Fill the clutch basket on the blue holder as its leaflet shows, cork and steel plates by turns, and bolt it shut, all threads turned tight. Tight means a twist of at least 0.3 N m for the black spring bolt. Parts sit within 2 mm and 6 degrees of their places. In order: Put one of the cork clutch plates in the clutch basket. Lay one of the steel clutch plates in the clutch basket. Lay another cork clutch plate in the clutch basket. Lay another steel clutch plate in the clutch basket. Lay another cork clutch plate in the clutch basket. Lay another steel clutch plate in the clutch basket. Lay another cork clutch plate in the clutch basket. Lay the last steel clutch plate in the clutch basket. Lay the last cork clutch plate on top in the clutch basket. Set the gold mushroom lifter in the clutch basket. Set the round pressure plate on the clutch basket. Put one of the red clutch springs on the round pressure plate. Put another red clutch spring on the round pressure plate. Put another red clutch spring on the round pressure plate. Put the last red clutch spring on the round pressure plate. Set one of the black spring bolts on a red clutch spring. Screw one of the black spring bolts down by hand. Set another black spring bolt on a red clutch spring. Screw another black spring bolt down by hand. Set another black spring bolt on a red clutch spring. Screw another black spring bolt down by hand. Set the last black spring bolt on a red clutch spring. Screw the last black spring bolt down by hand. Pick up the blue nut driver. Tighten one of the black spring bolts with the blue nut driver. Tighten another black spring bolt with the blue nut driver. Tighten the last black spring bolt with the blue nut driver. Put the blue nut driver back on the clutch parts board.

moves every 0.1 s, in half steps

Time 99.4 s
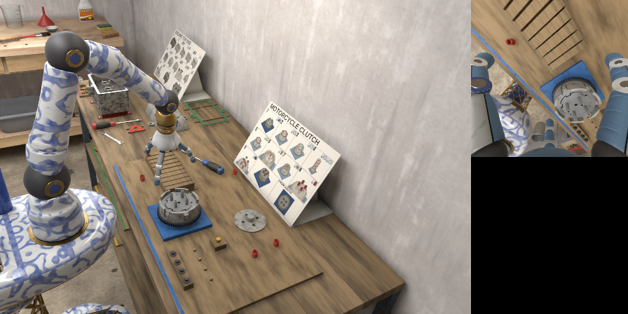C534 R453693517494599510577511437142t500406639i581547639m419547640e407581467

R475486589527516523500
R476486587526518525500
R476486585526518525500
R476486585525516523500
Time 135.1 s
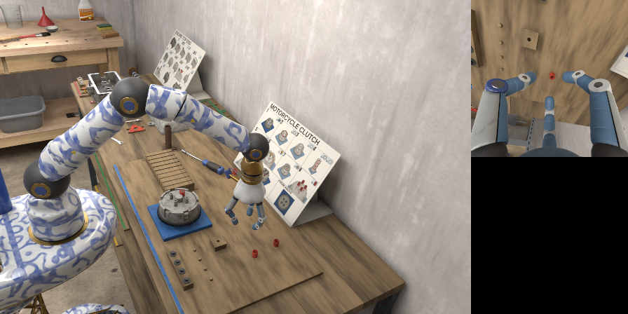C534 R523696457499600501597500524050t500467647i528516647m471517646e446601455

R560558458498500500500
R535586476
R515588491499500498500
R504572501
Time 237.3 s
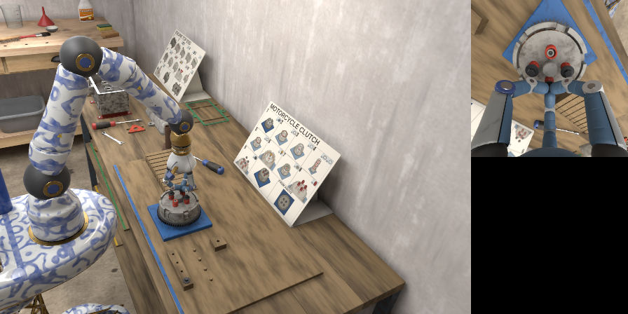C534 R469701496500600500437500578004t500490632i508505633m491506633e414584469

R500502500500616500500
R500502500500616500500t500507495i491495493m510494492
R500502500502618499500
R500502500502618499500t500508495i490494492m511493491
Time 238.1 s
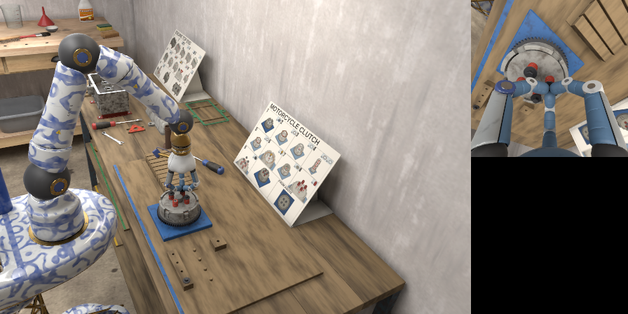C534 R469701496500600500584500554004t500490632i508505633m491506633e411584475

R498502500500616500500t500510493i487492489m515491488
R498502500500616500500i486492488m515490487
R498502500500616500500t500511492i485491487m516490486
R498502500500616500500
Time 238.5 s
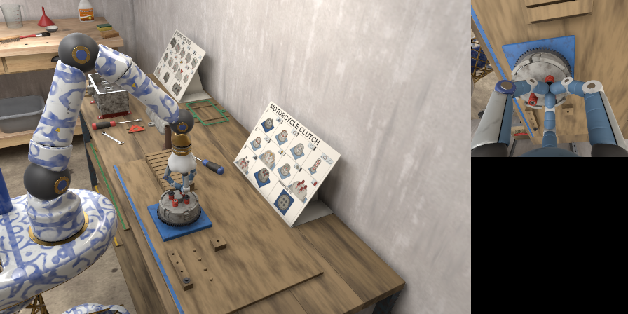C534 R469701496500600499597500474004t500490632i508505633m491506633e409586480

R498502500500616498500t500512491i484491486m517489485
R496502499502616499500e484510531
R496502499502616500500t500513490i483490484m518488483
R496502499500616500500
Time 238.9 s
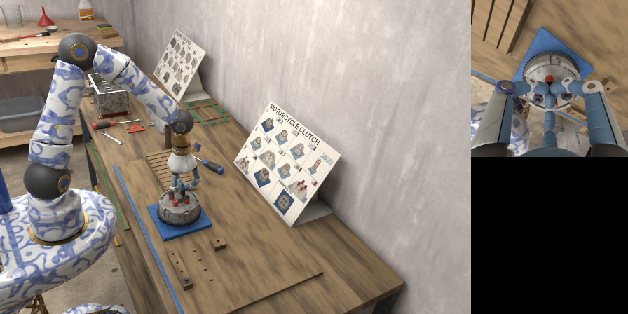C534 R469701496500600500545500411004t500490632i509505633m491506633e406588486

R496502499500616500500t500514489i482489483m519488482
R496502499500616500500
R496502499500616500500t500515488i480489481m520487480
R496502499500616500500
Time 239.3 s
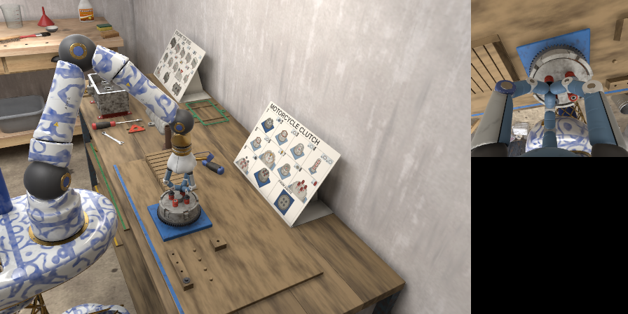C534 R469701496500600500464500407004t500490632i509505633m491506633e403591494

R496502501500616500500i479488480m521487479
R496502501500616500500
R496502501500616500500e480538553
R496504501500616500500
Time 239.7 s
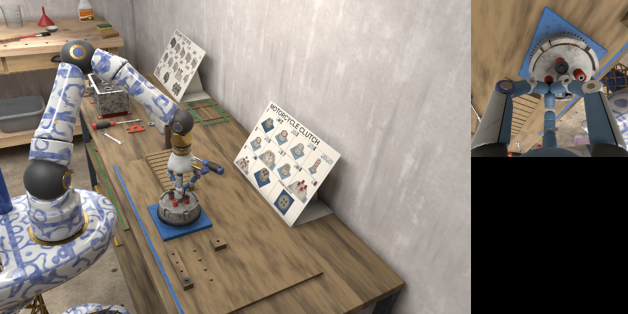C534 R469701496500600500407500464004t500490633i509505633m491506633e399597503

R496504501500608500500
R496502501500570500500
hold
R496502501500506502500
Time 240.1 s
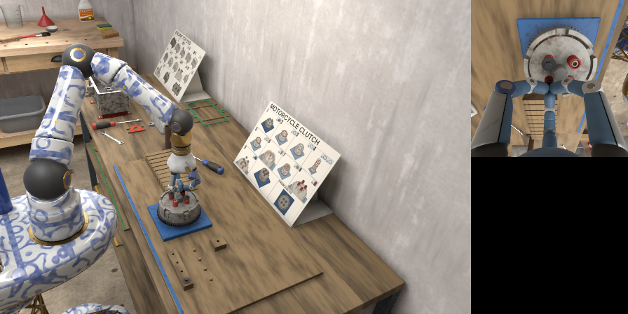C534 R469701496501600500400501505004t500490633i509505633m491505633e397602509

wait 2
Rt500513491i484491486m517490485
R496500501t500505497i494497496m506496496
Rt500499500i501500500m499500500
R496502501500492500500t500498500i501501500m499501500
R498502500500454500500t500498500i502502500m498502500
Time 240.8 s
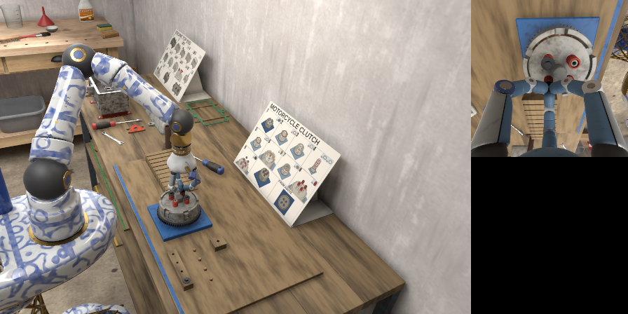C534 R469701496500600500400500504005t500488633i509504633m491505633e397602509

R500502500500410500500t500498500i503502500m497502500
R500502500500390500500t500496500i504502500m496502500
R500500502500386500500t500496500
R500498500500386500500
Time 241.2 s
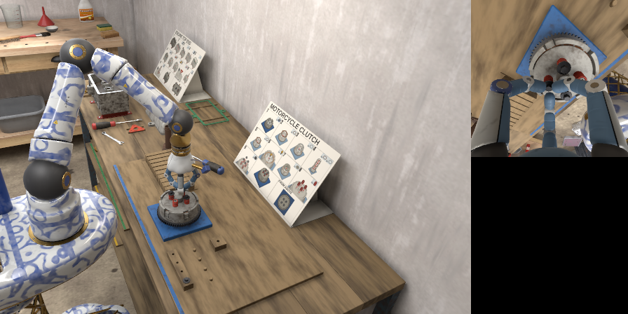C534 R469702496500600500423500436013t500484633i512507633m488507633e400595501

R500498500500386500500t500499500i501501500
R500500500500386500500t500501500
R500500500500384500500
R502498500500384500500
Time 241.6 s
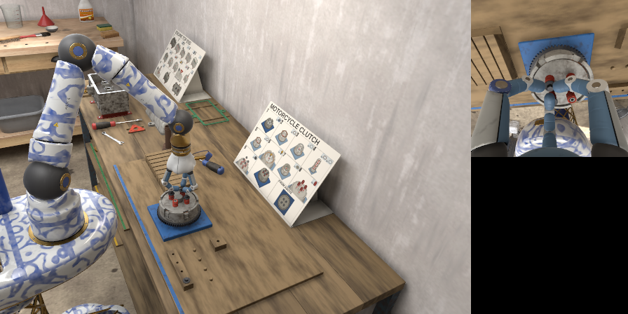C534 R469702496500600500496500400015t500484633i513507633m487508633e404590491

R500498500500386500500e514488471
R500500500500386500500
R500500500498386500500
R500498498498386500500
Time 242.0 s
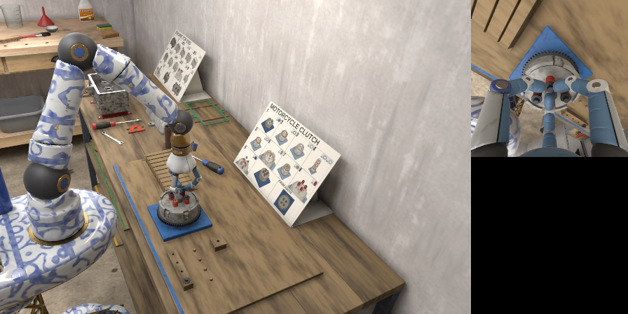C534 R469702496500600500572500430015t500484633i513507633m487508633e407587485

R500500500500386502500
R500500500500386502500
R502500500500386500500
R500500500500386500500
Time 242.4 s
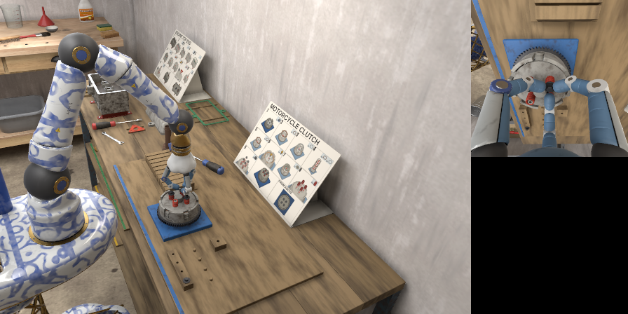C534 R469701496500600500600500506015t500484633i513507633m487508633e409585479

R500500498498386501500
R500498500498386501500
R500498500500386500500
R500500500500386500500
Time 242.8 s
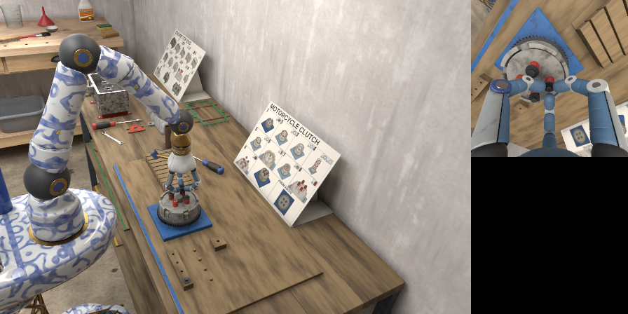C534 R469701496500600500562500578015t500484633i513507633m487508633e412584474

R500500500500386500500
R500500500500386502500
R500500498498386501500e506500491
R500500500498386500500
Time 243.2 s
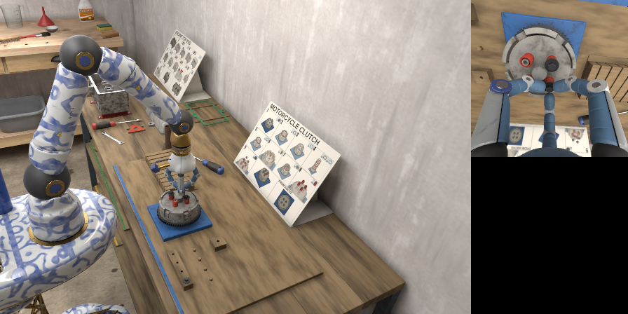C534 R469701496500600500484500599015t500484633i513507633m487508633e414584471

R500500502500384500500
R500500500500386500500
R500500498500386500500
R500500500498386501500
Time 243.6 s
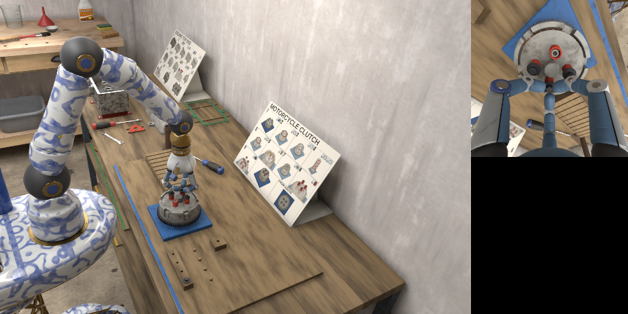C534 R469702496500600500416500554015t500484633i513507633m487508633e415584468

R500498500498392501500
R500500500500432500500
hold
R500500500500496500500
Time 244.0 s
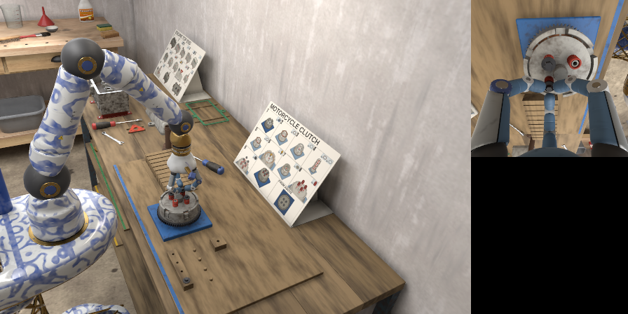C534 R469702496500600500400500505015t500484633i513507633m487508633e416584466

hold
hold
Rt500503500i497499500m503498500
Rt500505500i495498500m505497500
Rt500505500
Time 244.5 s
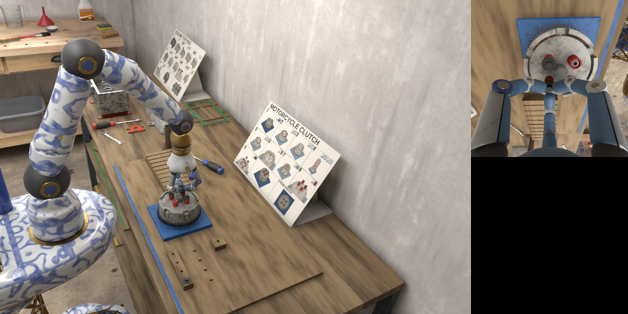C534 R469702496500600500400500505010t500487633i511507633m489507633e416584466

Rt500505500i495497500m505497500
Rt500500499i500499500m505497500
Rt500503497i495497496m505497496
R500500498500508500500m505497495
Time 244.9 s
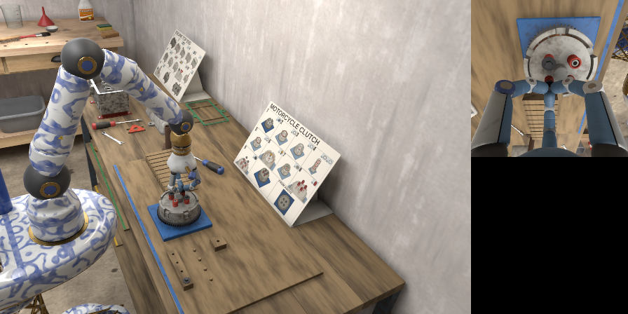C534 R469701496500600500400500505005t500489632i509505633m492505634e416584466

R500500498500546500500
R500500498500588500500
R499500498502610499500t500504498i495497496m506497495
R499500498502616499500i494496496e489500518
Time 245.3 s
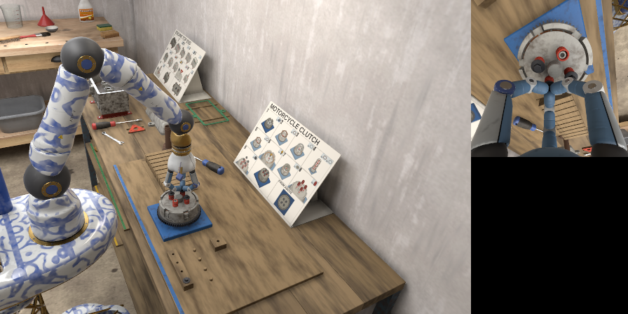C534 R469701496500600500416500555005t500489632i509506632m491505633e415584467

R498500500500616500500t500505497i494496495m507496494
R498500500500614500500i493495495m509495493
R498500500500614500500i493495494
R498500500502616500500t500506496i492494493m510494492
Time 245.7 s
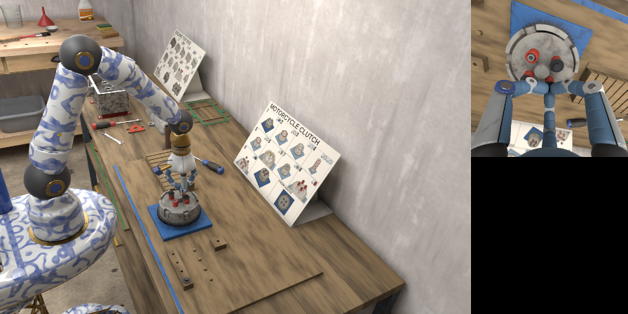C534 R469701496500600500485500599004t500490632i508506632m491505633e413584471

R499500498502616500500
R499500498502614500500t500507496i491494493m511494491
R498500500500614500500t500507495i490493492m512493490
R498500500500614500500e488504524
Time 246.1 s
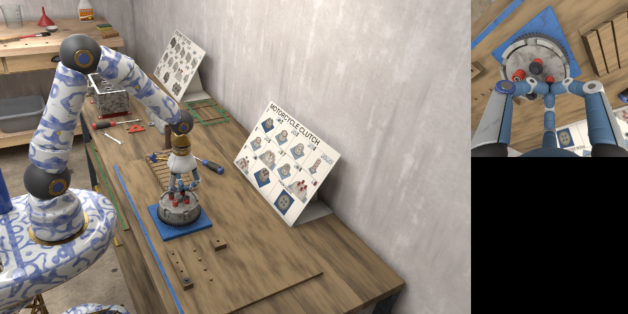C534 R469701496500600500555500583004t500490632i508506632m491505633e412584474

R498502500500616500500t500508494i489492490m513492488
R498502500500616500500
R498500500500614500500t500509494i487491489m515491487
R498502500500614498500
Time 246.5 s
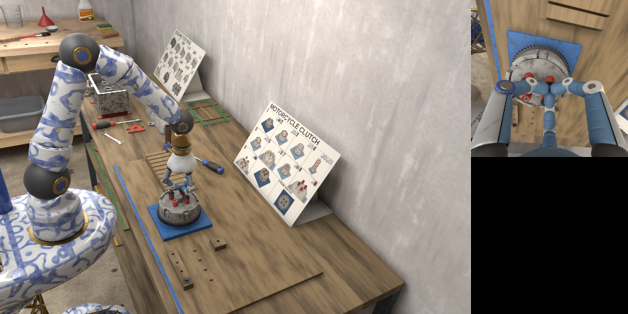C534 R469701496500600500600500504004t500490632i508506632m491505633e410585479

R496502499500614498500t500510493i486490488m516491486
R496502499502614500500i485490487m517490485
R496502499502614500500e483510533
R496502499500616500500t500511491i484489485m518489483
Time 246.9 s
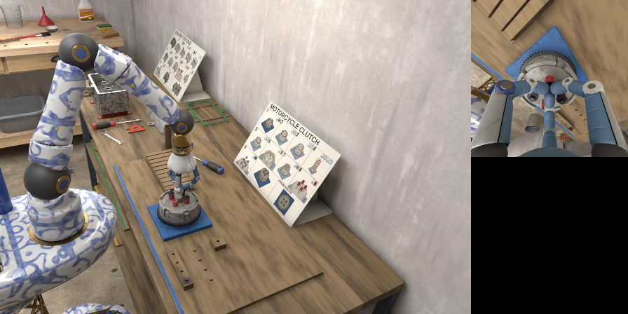C534 R469701496500600500570500429004t500490632i508506633m491505633e407587484

R496502499500616500500
R496502499500614500500t500512491i483489484m519489482
R496502499500614500500t500513490i482489483m519489481
R496502499500614500500
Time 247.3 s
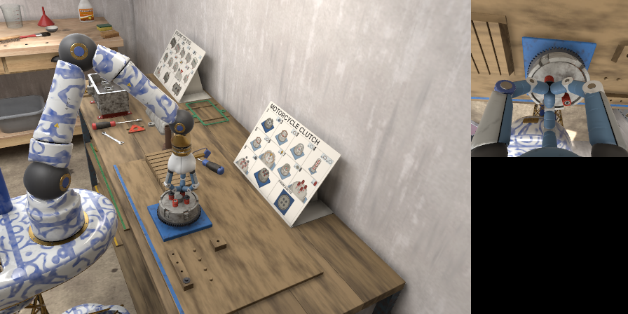C534 R469701496500600500494500400004t500490632i509506633m491505633e404590492

R496502499500616500500t500514490i481488482m520488480
R496502499500616500500
R496502499500614500500t500515489i480488481m521488479
R496502499500614500500e480538553
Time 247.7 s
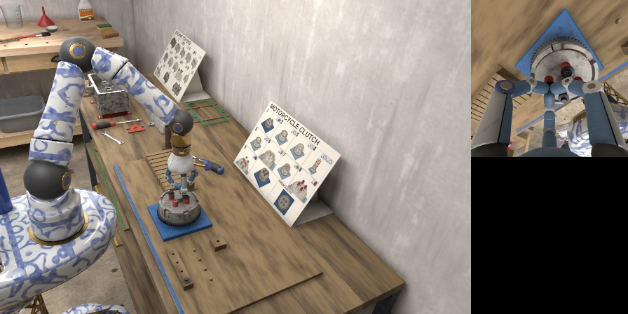C534 R469701496500600500422501438004t500490632i509505633m491505633e400595500

R496502499500614500500
R496502499500606500500
R496502499500568502500
R496502499500528502500
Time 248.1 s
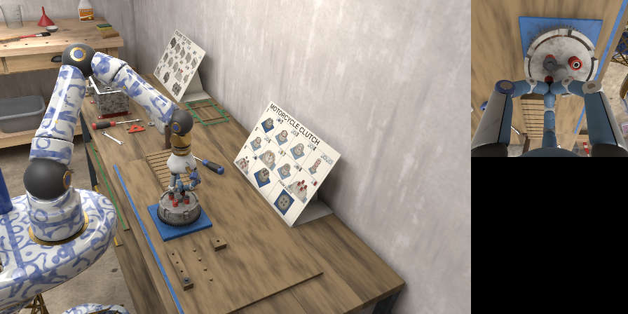C534 R469701496500600500400500503004t500489633i508505633m491505633e397602509

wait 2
Rt500512491i484491486m517491484
Rt500504497i494496496m506496495
Rt500499500i501500500m499500500
Rt500499500i501501500m499501500
Rt500498500i502502500m498502500
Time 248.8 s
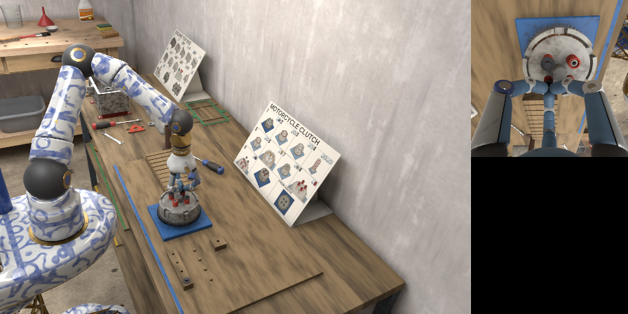C534 R469701496500600500400500506006t500488633i509505633m491505633e397602509

Rt500497500i503502500m497502500
Rt500494500i506503500m494504500
Rt500489500i508505500m492505500
Rt500492500i507504500
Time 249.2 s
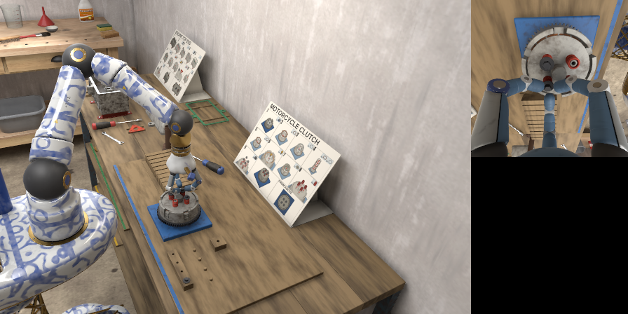C534 R468702496500600500400500506017t500482633i514508633m486508633e397602509

Rt500497500
hold
hold
R500496498500498500500
R502478490500492500500
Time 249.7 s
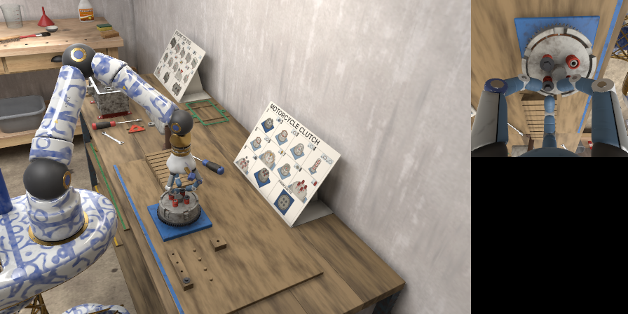C534 R469701496500600500400500505026t500479633i518511633m482510633e397602509

R504462476500484500500
R511468443500460500500
R515488411500436500500
R519498393500424500500
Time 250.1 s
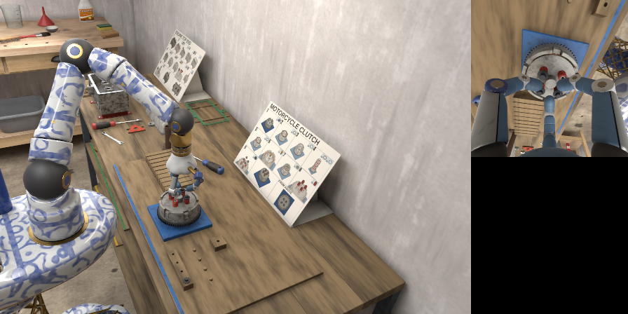C534 R470696487500600500401500484026t500479633i518511633m482510633e401595501

R518500389498422500500
R518498391498422500500
R518500391498422500500
R518500391498422500500
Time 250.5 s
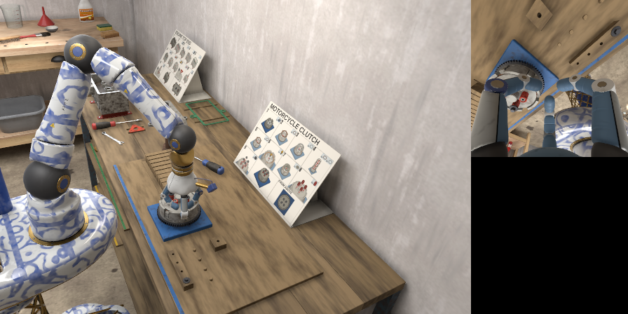C534 R474696461500600501430500428026t500479633i518511633m482510633e411588485

R518498391498422500500
R520498391498422500500
R520500391498422500500
R517508393498420500500
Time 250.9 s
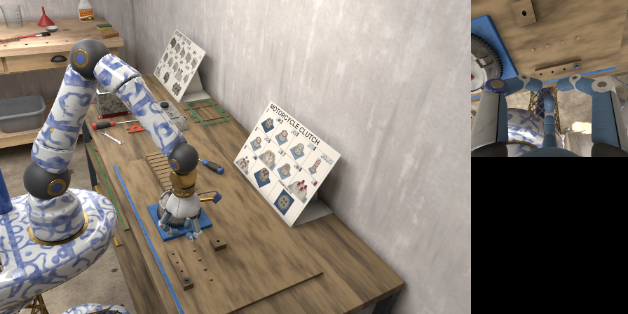C534 R478696439500600500480500402026t500479633i518511633m482510633e420586471

R516520399498420500500
R513552427500426500500
R509580457500436500500
R503584482498450500500
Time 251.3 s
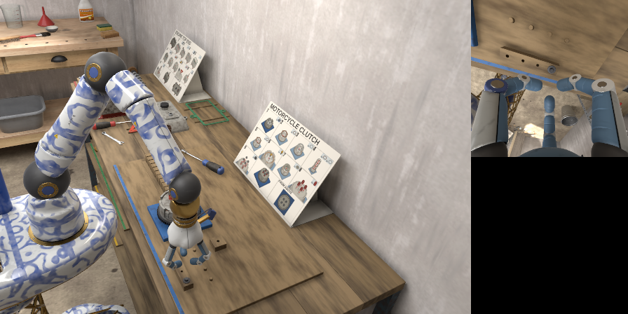C534 R480706423500600501533501405026t500479633i518511633m482510633e432591461

R499568496498466500500
R498538500500482500500
R500514500
hold
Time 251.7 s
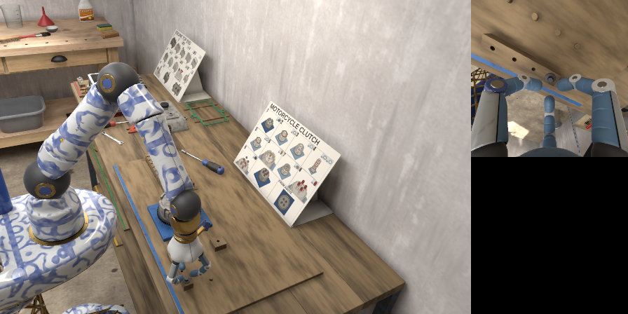C534 R480716422499600500548500412026t500479633i518511633m482510633e438594458

hold
R502510500
R505522503
R505528503
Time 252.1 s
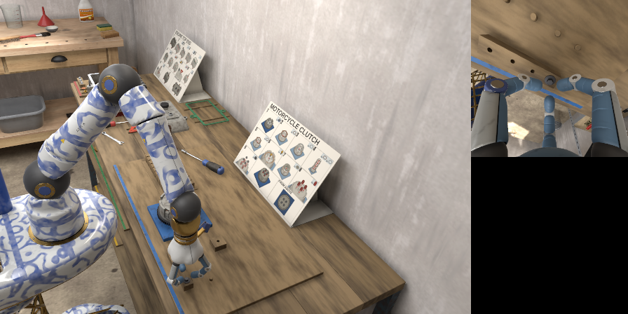C534 R481718422500600500547500412026t500479633i518511633m482510633e439596458

R501526502
hold
R498504500
R500500500
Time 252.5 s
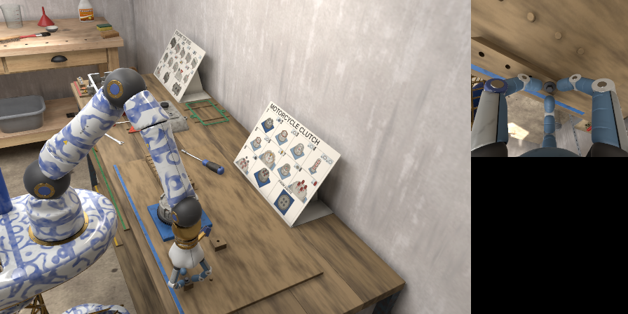C534 R481722422500600500547500412026t500479633i518511633m482510633e441597458

hold
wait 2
Rt500506500i496497500m505497500
hold
Ri496497500
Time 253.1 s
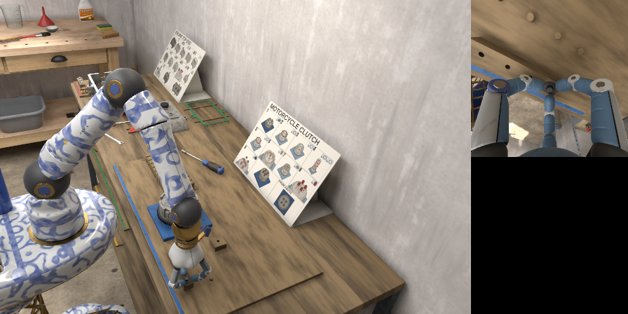C534 R481722422500600500547500412019t500483633i516509633m485509633e441597458

Rt500504500i495498500m505497500
Rt500504500i495498500m505497500
Ri495498500m505497500
Rt500504500i496497500m505497499
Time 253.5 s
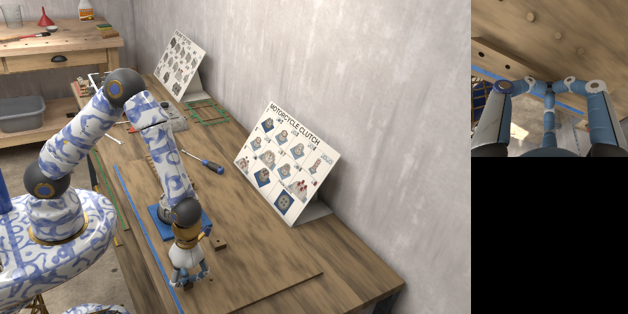C534 R481722422500600500547500412008t500488633i511507633m490506633e441597458

Rt500505500i496497500m505497499
Rt500500499i499499499m502499499
Rt500502497i496498496m504498496
Ri495497495m505497495
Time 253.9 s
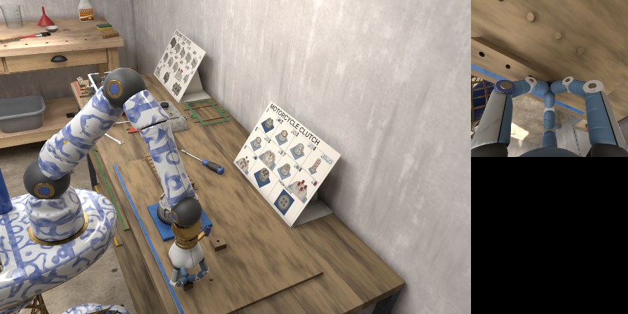C534 R481721422500600500547500412005t500489632i510506633m492505633e441597458

hold
Ri496498497m504498497
Rt500503499i495497497m505497497
Rt500504498m506497496
Ri494496496m506496496
Rt500505497i493496495m507496495
R500486500
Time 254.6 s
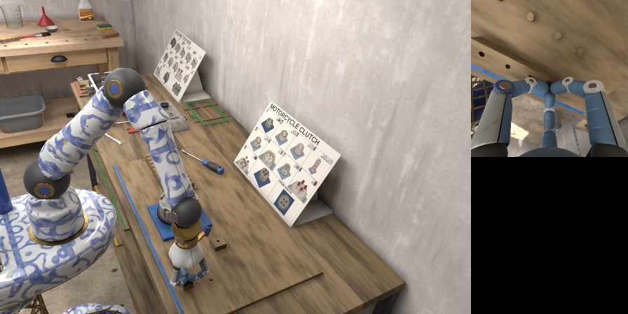C534 R481721422500600500547500412005t500489632i509505632m492505632e441597458

R500458500
R500426502498496500500
R499402504498490500500
R494404515500470500500
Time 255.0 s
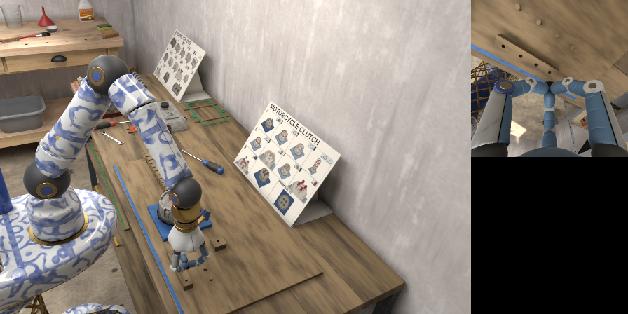C534 R481708423500600499550499414005t500489632i509506632m492505632e432591459

R490426530500440500500
R489454543500416502500
R488476546500406502500
R488490548500404502500
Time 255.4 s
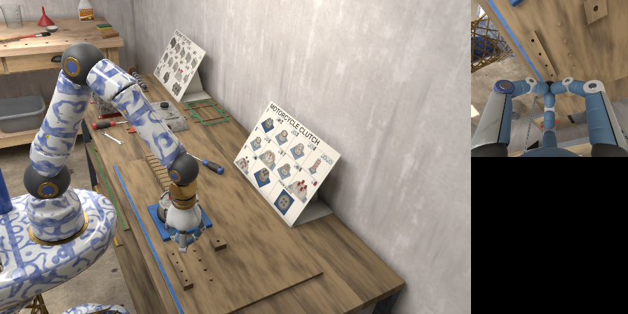C534 R478696432501600500592499460005t500489632i509506632m492505632e420584457

R488498548500406502500
R488500548500406502500
R489500549500406502500
R488500548500404502500
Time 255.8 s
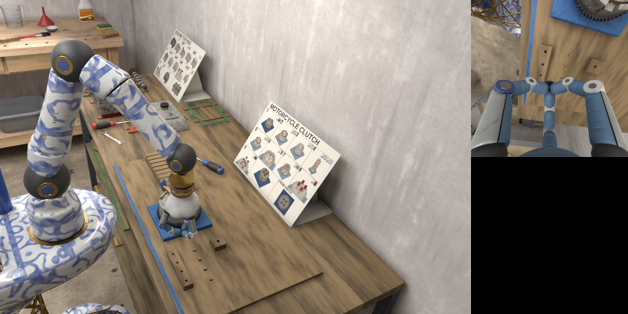C534 R476696442500600499596500528005t500489632i509506632m492505632e415582456

R487500550502404500500
R488500548502406500500
R488500548500406502500
R488500548500406502500
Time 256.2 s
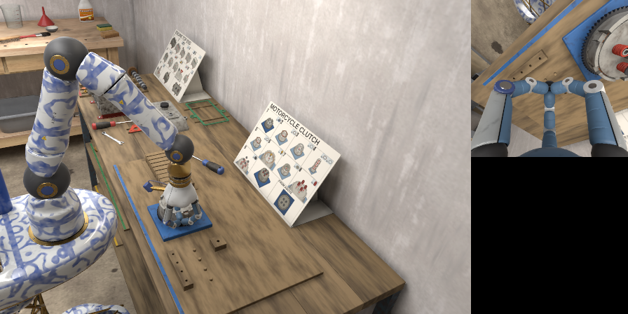C534 R473696453500600499555501584005t500489632i509506632m492505632e411581456

R485500550500406500500
R486500548502406500500
R488498548500404502500
R488500548500404502500
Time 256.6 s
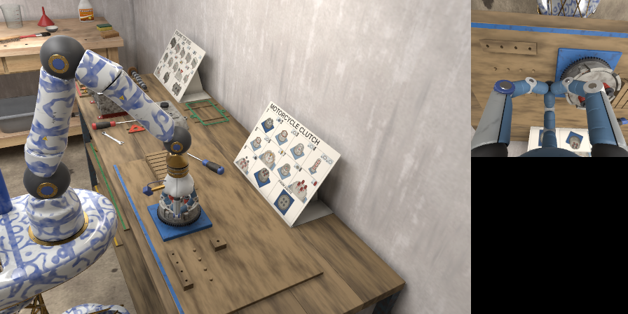C534 R470696463500600499488501599005t500489632i509506632m492505632e409580456

R487500550500406500500
R485500550502406500500
R486500548500406500500
R486500548500404500500
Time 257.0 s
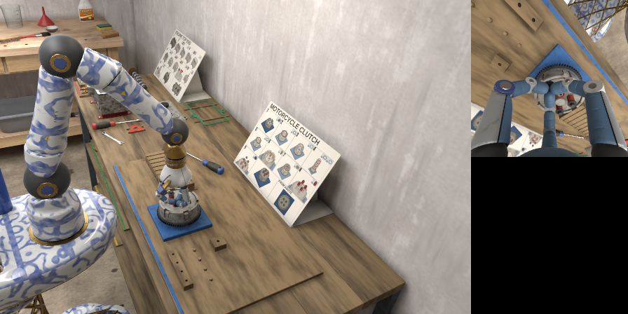C534 R467696474500600500428501569005t500489632i509506632m492505632e408580457

R486498548500404500500
R489504545500408500500
R491512537500414500500
R494514525500434502500
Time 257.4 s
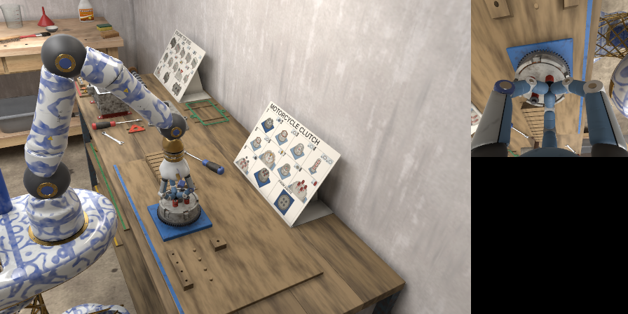C534 R465698482500600500401500511005t500489632i509506632m492505632e409580459

R495508511501468502500
R500502502502492500500
hold
hold
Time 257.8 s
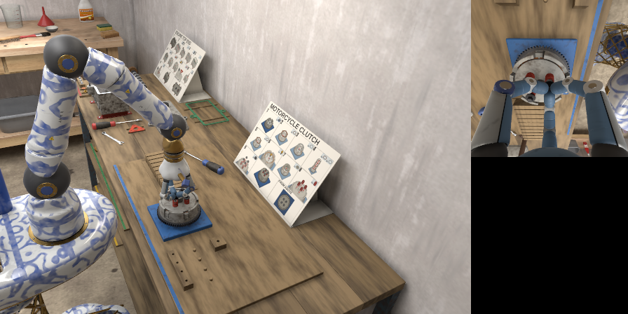C534 R465699483500600500400500503005t500489632i509506632m492505632e410581459

R498504500500470500500t500509494i487492490m512492490
R498510500498444500500t500514489i481489482m518489482
R500514500498456500500t500515489i480488481m519488481e506504508
R500514500500490500500e506504510
